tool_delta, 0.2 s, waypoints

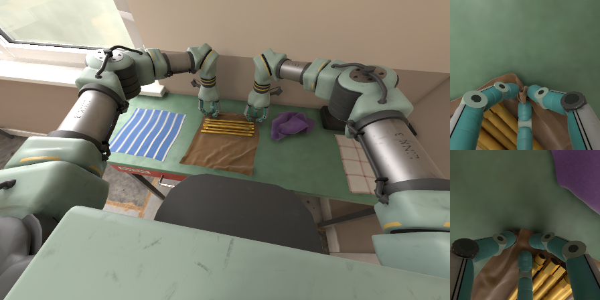R 137 490 505, 1 100 0, -16 1 -99, 20, tips 0 -23 146, 13 7 146, -14 8 146. L -63 490 539, 0 100 0, 16 0 99, 13, tips 0 12 146, 14 -8 146, -13 -8 147. Base. Head 10 56. Camera 1245, 0 83 56, 100 0 0

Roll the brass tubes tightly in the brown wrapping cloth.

R500500501500500500493t500511500i500501500m500500500 L499500501500500500501t500500500i499500501m500500501 B501500500
